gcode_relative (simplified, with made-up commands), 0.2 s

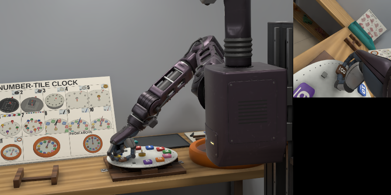R 313 -374 818, 1 0 -100, 99 10 1, 12, tips 14 22 91, 14 56 91, 6 38 53, -9 34 48, -18 34 43. Base. Camera 391 1105 1276, -11 -98 -17, -99 12 -4

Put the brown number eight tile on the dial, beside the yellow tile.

G91 G1 X0.1 Y0.6 Z-1.6 A-0.2 B-0.1 C0.0 S0.0
